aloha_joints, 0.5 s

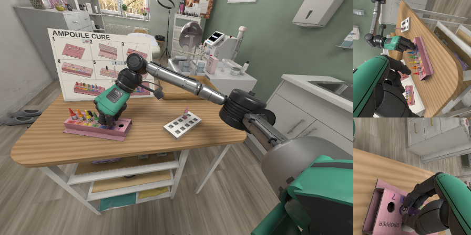R joints 92 35 -71 84 108 -74 -87, 573 -36 873, 35 17 -92, -57 82 -7, 8, tips 15 34 125, 24 57 126, 6 57 126, -10 43 56, -22 42 51. L joints 126 80 -96 95 136 -73 -108, 540 314 1008, 60 -20 -78, 32 95 0, 61, tips 15 5 124, 15 -99 126, 6 -44 74, -10 -40 66, -21 -39 60. Torso joints 151. Base. Head -30 28. Camera 189 -45 1198, 62 -44 -65, -48 -87 12
[2.196, 1.402, -1.678, 1.662, 2.379, -1.271, -1.881, 0.64, 0.015, 0.005, 0.124, 0.015, -0.099, 0.126, 0.006, -0.044, 0.074, -0.010, -0.040, 0.066, -0.021, -0.039, 0.060, 1.607, 0.603, -1.247, 1.474, 1.884, -1.293, -1.526, 0.09, 0.015, 0.034, 0.125, 0.024, 0.057, 0.126, 0.006, 0.057, 0.126, -0.010, 0.043, 0.056, -0.022, 0.042, 0.051, 0.151, 0.000, 0.000, 0.000, -0.520, 0.490]

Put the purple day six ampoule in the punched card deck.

[2.196, 1.401, -1.678, 1.662, 2.379, -1.271, -1.882, 0.64, 0.015, 0.006, 0.124, 0.015, -0.099, 0.125, 0.006, -0.044, 0.074, -0.010, -0.040, 0.066, -0.021, -0.039, 0.060, 1.602, 0.602, -1.247, 1.472, 1.882, -1.290, -1.530, 0.00, 0.017, 0.047, 0.120, 0.022, 0.050, 0.123, 0.006, 0.051, 0.123, -0.010, 0.044, 0.056, -0.022, 0.042, 0.050, 0.151, 0.000, 0.000, 0.000, -0.519, 0.490]
